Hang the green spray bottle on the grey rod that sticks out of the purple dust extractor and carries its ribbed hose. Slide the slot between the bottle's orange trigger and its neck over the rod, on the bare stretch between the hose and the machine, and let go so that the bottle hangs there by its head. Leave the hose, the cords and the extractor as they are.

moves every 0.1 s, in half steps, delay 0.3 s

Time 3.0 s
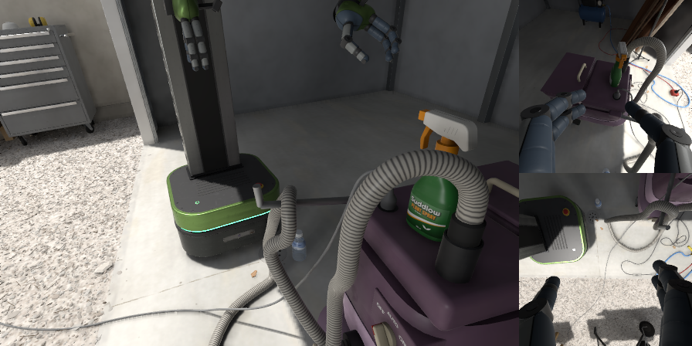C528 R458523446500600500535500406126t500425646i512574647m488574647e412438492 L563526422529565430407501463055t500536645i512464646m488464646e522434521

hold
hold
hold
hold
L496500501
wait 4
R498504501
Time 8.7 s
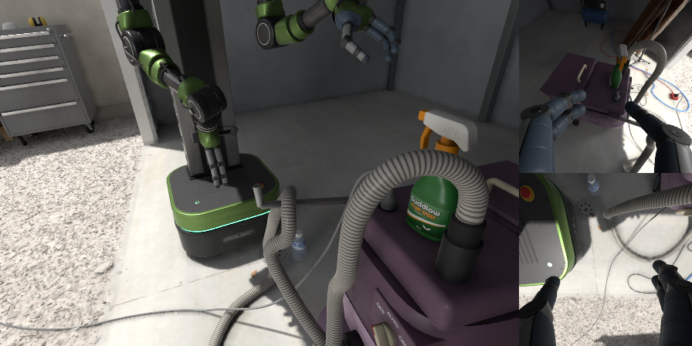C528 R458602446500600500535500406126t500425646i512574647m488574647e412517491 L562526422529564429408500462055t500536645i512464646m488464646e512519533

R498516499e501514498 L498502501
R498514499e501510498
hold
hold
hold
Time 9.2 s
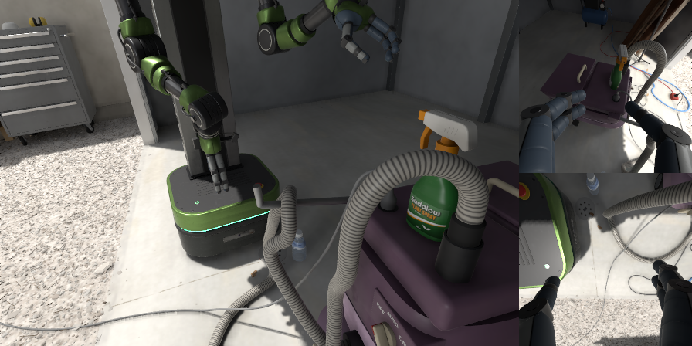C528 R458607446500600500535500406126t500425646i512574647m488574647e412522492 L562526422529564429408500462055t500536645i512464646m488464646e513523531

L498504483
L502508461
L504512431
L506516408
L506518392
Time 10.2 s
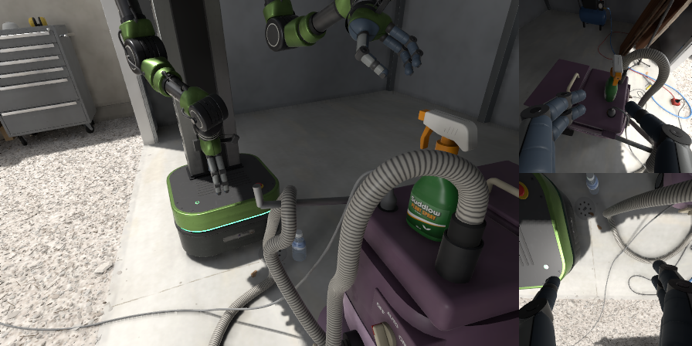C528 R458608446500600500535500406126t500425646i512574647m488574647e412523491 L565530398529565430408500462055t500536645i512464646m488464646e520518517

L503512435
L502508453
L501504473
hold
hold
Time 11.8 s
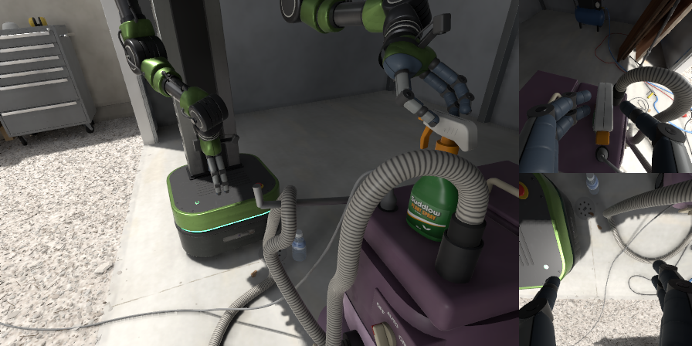C528 R458608446500600500535500406126t500425646i512574647m488574647e412523492 L571543365529565429408500462039t500529645i512472646m488472646e531496488

Li500499500m500499500
Lt500496500i500505500m500505500
L500500500t500488500i500512500m500512500
Lt500488500i500512500m500512500
Lt500497499i500503499m500503499
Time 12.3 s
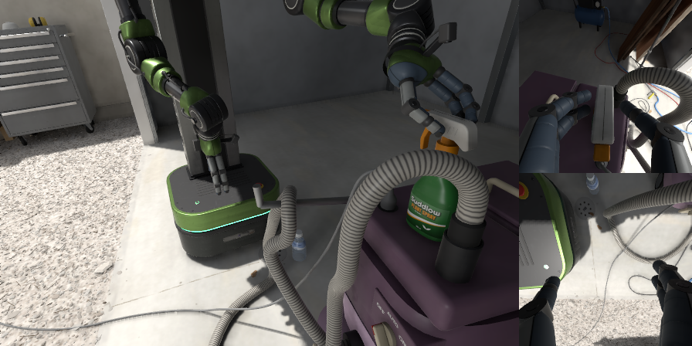C528 R458608446500600500535500406126t500425646i512574647m488574647e412523492 L572545363529564429408500462040t500529646i512472647m488472647e532493485

L498500501t500491496i500507497m500507497
Lt500482491i500514494m500514494
Lt500476488i500519492m500519492
Lt500478490
L498500501i500519493m500519493
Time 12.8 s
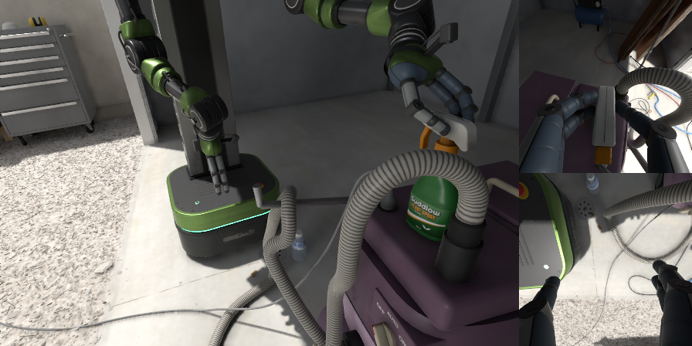C528 R458608446500600500535500406126t500425646i512574647m488574647e412523492 L572545363529565429408500462020t500519644i512481646m488481646e533492484

hold
hold
L498500501
hold
hold
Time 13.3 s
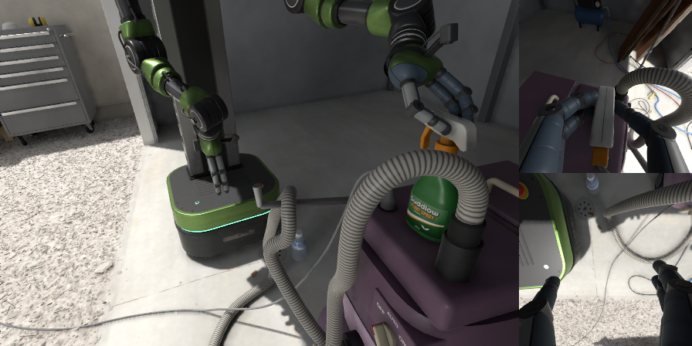C528 R458608446500600500535500406126t500425646i512574647m488574647e412523492 L572545362529564429408500462018t500517643i512482646m488482646e533492484

L497486503
L497470503
L498440501
L498412501
L490388506
L478382511498502501500
L455390521498506501500
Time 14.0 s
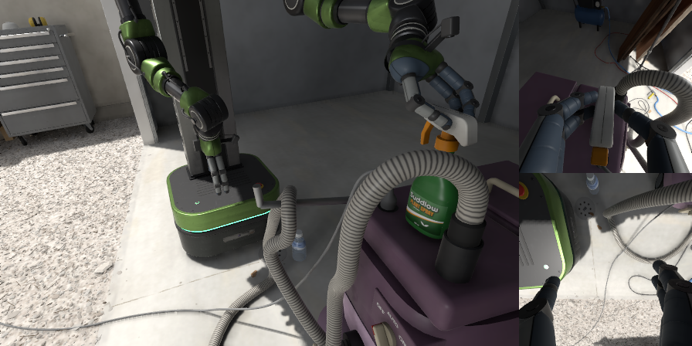C528 R458608446500600500535500406126t500425646i512574647m488574647e412523492 L572541362529565430408500462018t500517643i512482646m488482646e532493485

L433408532499510504500
L410438542499514504500
L396462548498516506500
L387488550498516506500
L386502552498516508500
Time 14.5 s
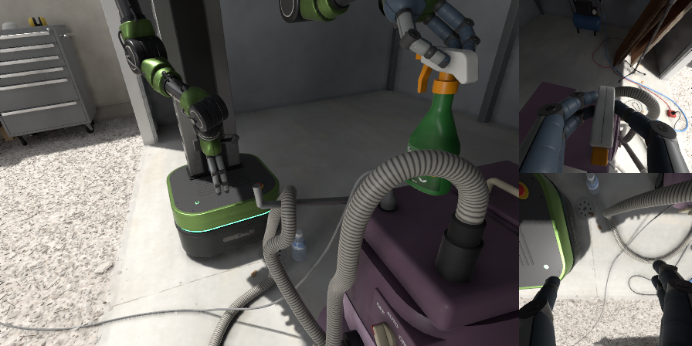C528 R458608446500600500535500406126t500425646i512574647m488574647e412523492 L566518365527564428407499464018t500517643i512482646m488482646e529498488

L389524549498516508500
L396544547498516506500t500480491m500520492
L413570539499514504500
L433590532499510504500
L457608520499506504500
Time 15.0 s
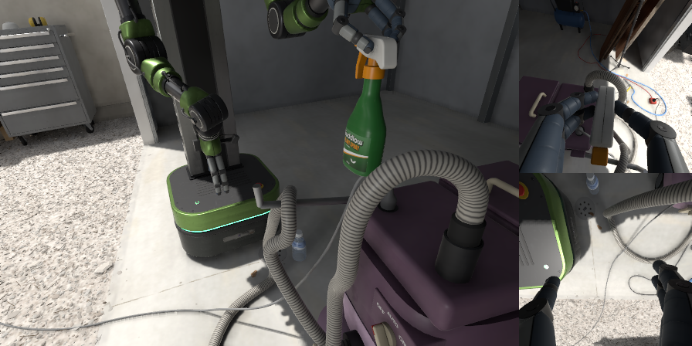C528 R458608446500600500535500406126t500425646i512574647m488574647e412523492 L542515376515565425403494476018t500517643i512482646m488482646e520509498

L476618512499504502500
L488622505
L495622505
L497622503
L497620503
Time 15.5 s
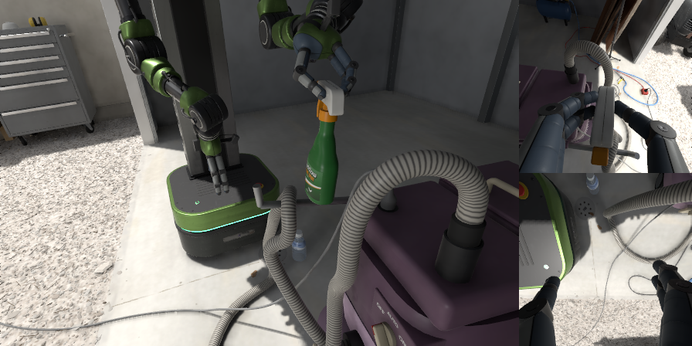C528 R458608446500600500535500406126t500425646i512574647m488574647e412523492 L528536381508564424402491483018t500517643i512482646m488482646e513516508

L498616501
L498610501
L499596502
L499580504
L499556504
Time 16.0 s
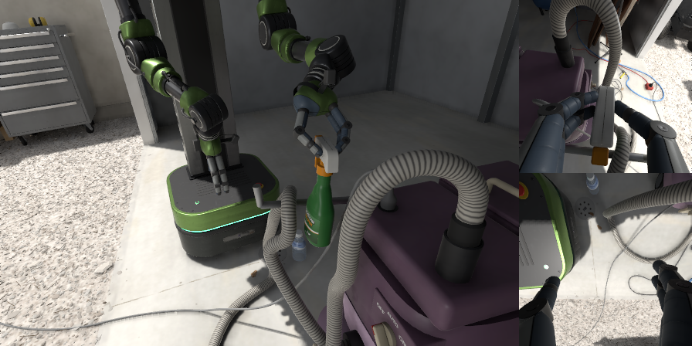C528 R458608446500600500535500406126t500425646i512574647m488574647e412523492 L528564382507564424402491483018t500517643i512482646m488482646e513516508

L497538503
L498518501
hold
hold
L499498502
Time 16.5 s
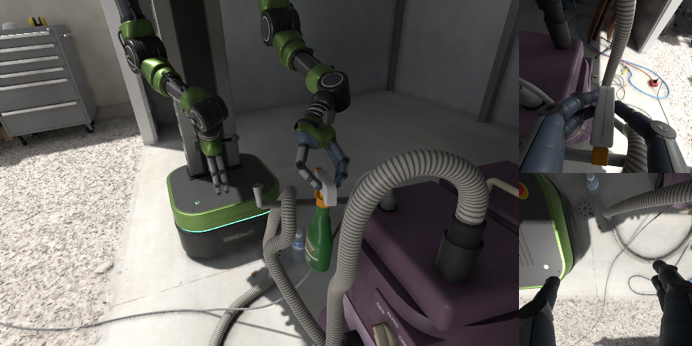C528 R458608446500600500535500406126t500425646i512574647m488574647e412523492 L528581382507564424402491483018t500517643i512482646m488482646e515513503

hold
L499498504
L496502514
L495506526
L493508533
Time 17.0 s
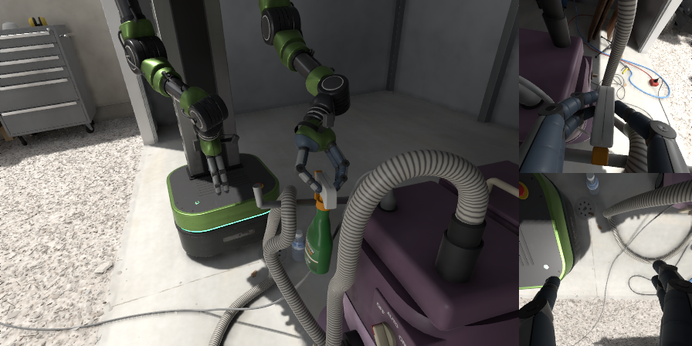C528 R458608446500600500535500406126t500425646i512574647m488574647e412523492 L528582382507565424402491483018t500517643i512482646m488482646e515512502

L493506533
L494508531
L495512526
L495516519
L497518512t500480492i500519492m500520491
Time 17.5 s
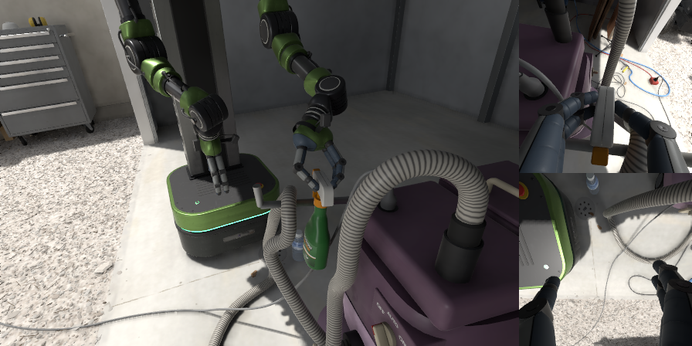C528 R458608446500600500535500406126t500425646i512574647m488574647e412523492 L527584387507565424402491483018t500517643i512482646m488482646e514515507

L496520507
L497520505
L497522503499500502500
L497522503
L498522501507500504500
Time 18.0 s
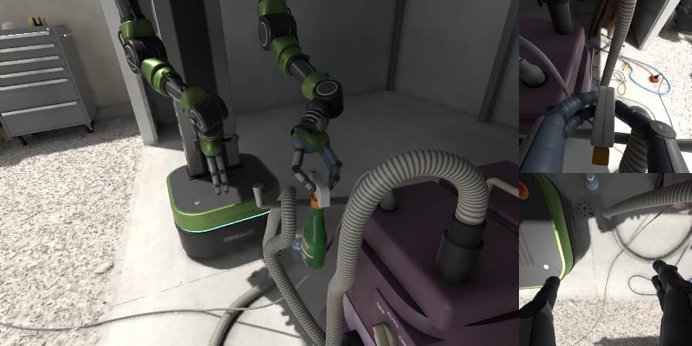C528 R458608446500600500535500406126t500425646i512574647m488574647e412523492 L526587390507564424402491483018t500518644i512483646m488482646e513516510

L498522499515500504500
L497518497522502504500
L497514497524502504500
L497510497518502503500
L498504499
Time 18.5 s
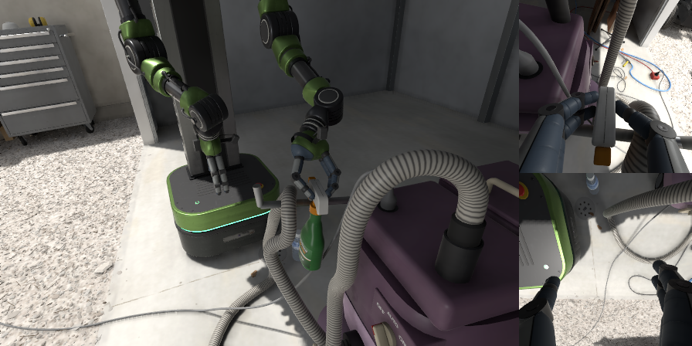C528 R458608446500600500535500406126t500425646i512574647m488574647e412523492 L526593391506568427402490483018t500518644i512483646m488483645e515514506

hold
hold
hold
L498504501t500482493i500516494m500516494
Lt500492498i500507498m500507498
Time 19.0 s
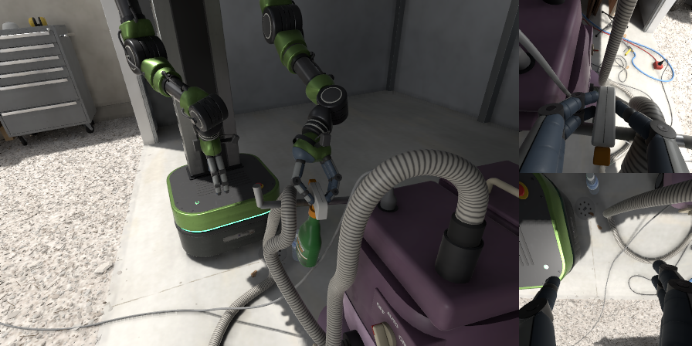C528 R458608446500600500535500406126t500425646i512574647m488574647e412523492 L526595390504576435402490483018t500518644i512483646m488483645e516511500

Lt500501500i500499500m500499500
Lt500502500i500498500m500498500
Lt500503500i500497500m500497500
Lt500503500i500497500m500497500
Li500497500
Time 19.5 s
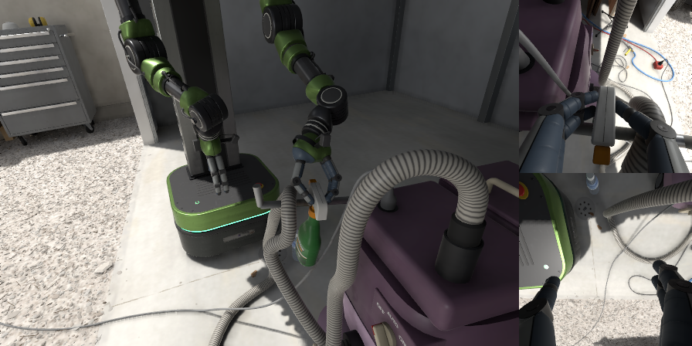C528 R458608446500600500535500406126t500425646i512574647m488574647e412523492 L526595390504576435402490483020t500519645i512482646m488482646e516511500

hold
Lt500502500i500497500m500498500
Lm500498500
Lt500502500
L498494506t500502501m500498501
L499488512i500499501
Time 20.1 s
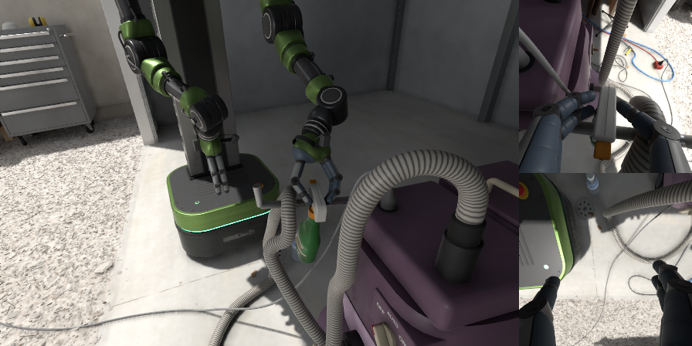C528 R458608446500600500535500406126t500425646i512574647m488574647e412523492 L526595390504576435402490483029t500524645i512477646m488477646e516511500

L498472524i500499500
L499456535
L498438545
L499424549
L498414547
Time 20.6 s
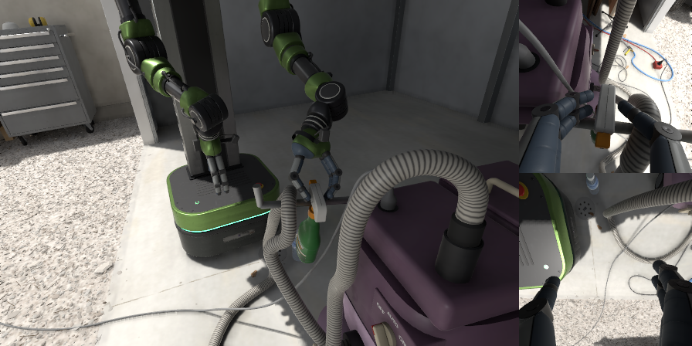C528 R458608446500600500535500406126t500425646i512574647m488574647e412523492 L526592393504576435402490483034t500526646i512475647m488475647e515513504

L497412541
L497418532
L499428527
L499444520
L498460516
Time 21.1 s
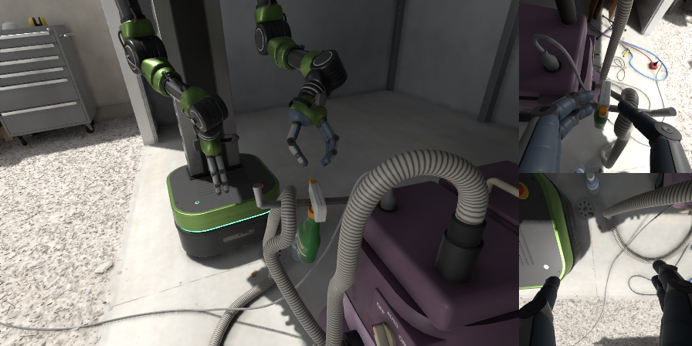C528 R458608446500600500535500406126t500425646i512574647m488574647e412523491 L525574403504576435402490483034t500526646i512475646m488475647e510521521

L497476510
hold
L499498502
hold
hold
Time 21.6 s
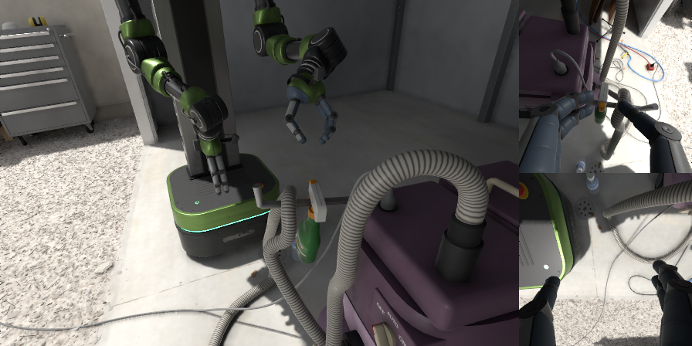C528 R458608446500600500535500406126t500425646i512574647m488574647e412523491 L525564407504576435402490483034t500526646i512475646m488475647e508523527

hold
hold
hold
hold
L498500501
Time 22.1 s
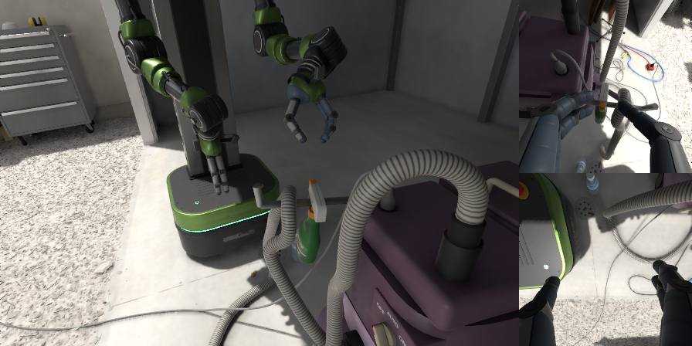C528 R458608446500600500535500406126t500425646i512574647m488574647e412523491 L525564407504576435402490483034t500526646i512475646m488475647e508523527

hold
hold
hold
hold
hold
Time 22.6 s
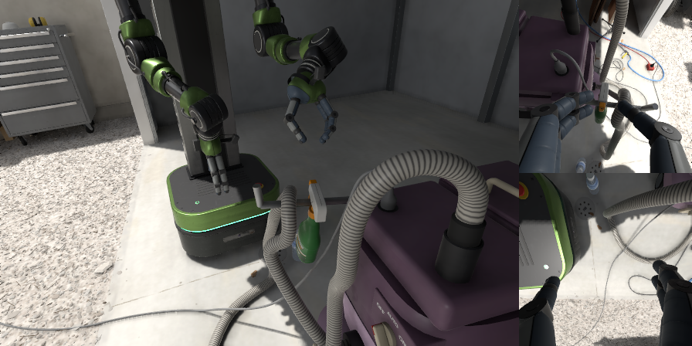C528 R458608446500600500535500406126t500425646i512574647m488574647e412523491 L525564407504576435402490483034t500526646i512475646m488475647e508523527

done
